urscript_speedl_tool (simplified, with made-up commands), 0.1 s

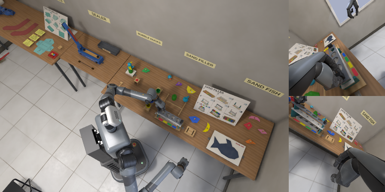R 224 1647 217, -1 100 0, 68 1 73, 22, tips 17 27 123, 25 66 125, 6 66 125, -13 40 67. L 70 1650 709, -1 100 -3, -87 0 50, 10, tips 17 -30 123, 24 -57 125, 6 -58 125, -14 -43 56. Base. Camera 1798, -4 89 46, 100 5 0

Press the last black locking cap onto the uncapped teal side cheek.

right: speedl(in_tool([0.000, 0.000, 0.000, 0.00, 0.00, 0.00]), a=5)
right: rq_move(196)
right: set_thumb([0.000, 0.000, 0.000])
right: set_index([0.000, 0.000, 0.000])
right: set_middle([0.000, 0.000, 0.000])
right: set_ring([0.000, 0.000, 0.000])
left: speedl(in_tool([0.004, -0.004, -0.005, 0.00, 0.00, 0.00]), a=5)
left: rq_move(255)
left: set_thumb([0.000, 0.000, 0.000])
left: set_index([0.000, 0.000, 0.000])
left: set_middle([0.000, 0.000, 0.000])
left: set_ring([0.000, 0.000, 0.000])
set_base([0.000, 0.000, 0.00])
